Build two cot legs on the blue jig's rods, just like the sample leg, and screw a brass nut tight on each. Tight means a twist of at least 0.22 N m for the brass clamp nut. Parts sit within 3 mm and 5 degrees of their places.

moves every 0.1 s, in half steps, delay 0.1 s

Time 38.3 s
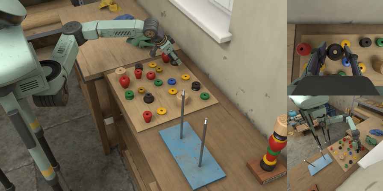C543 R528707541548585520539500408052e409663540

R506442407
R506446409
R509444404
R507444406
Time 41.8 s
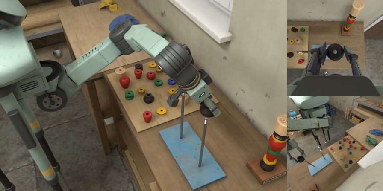C543 R540651403548585520538500408052e477630469

R498542505
R499540504
R498530501
R499518498
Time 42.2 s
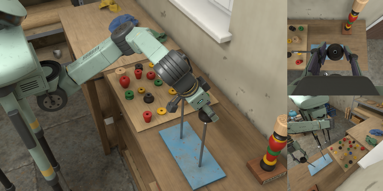C543 R540660404548585520538500408052e478633472

R500508500
hold
hold
hold
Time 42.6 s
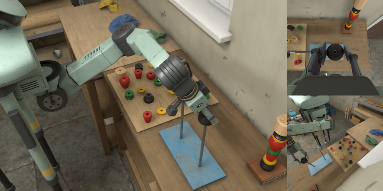C543 R540661403548585520538500408052e478633472

R500514500
R500532500
R500560500
R500582500
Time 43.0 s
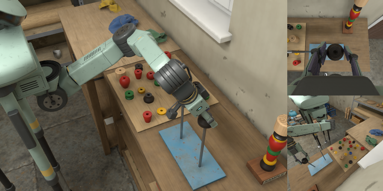C543 R540668403548585520538500408052e479636473

R501596502
R500600500e516550516
R500598500e515552514
R500600500
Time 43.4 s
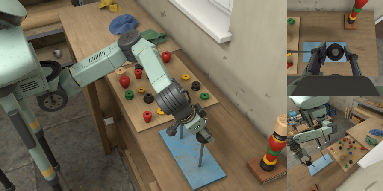C543 R540687403548585520538500408052e481643476

R500602500
R500600500
R500602500
R500598500
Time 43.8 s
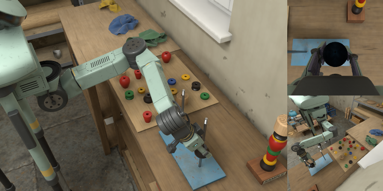C543 R540709404548585520538500408052e484653477

R500584500e509544501
R500570500e507542502
R498546501
R500526500
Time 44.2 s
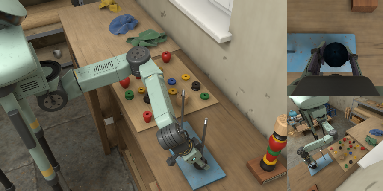C543 R540727404548585520538500408052e486664478

R500512500
hold
hold
R500500500500500500514
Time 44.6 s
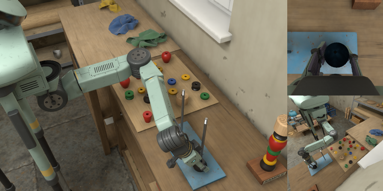C543 R540728404548585520538500408052e486664478

hold
hold
hold
hold
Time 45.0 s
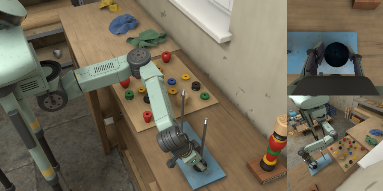C543 R540728404548585520538500408066e486664478

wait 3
R488488496
R473476490
R455460486
R441450489500496500500
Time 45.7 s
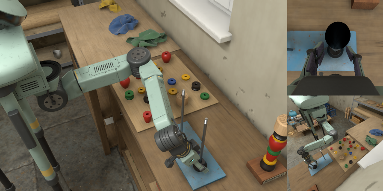C543 R537726403548585520538500408066e486663477

R436460516500486500500
R436478546500476500500
R436490571501466502500e480464539
R434492584501462502500e473458545
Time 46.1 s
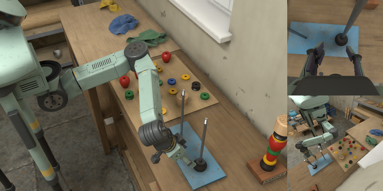C543 R524718405547585524546499411066e484658480

R438494589501462502500
R442494594501460502500e465466552
R451494596501460502500e459454552
R456492598501460502500
